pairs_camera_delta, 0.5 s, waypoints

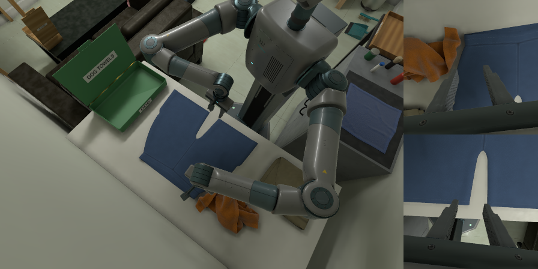R 76 -117 1029, -3 33 94, -76 -62 19, 50. L -4 219 874, -3 33 94, -82 -55 17, 50. Base. Camera 1112, 3 -34 -94

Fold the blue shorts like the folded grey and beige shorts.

R: position x=+159 y=+118 z=+61 rotation rx=-0.3 ry=-1.2 rz=-4.5 | L: position x=-38 y=+60 z=+103 rotation rx=-0.2 ry=-0.4 rz=+0.0 | base forward=+0 left=+0 turn_left=+0.0
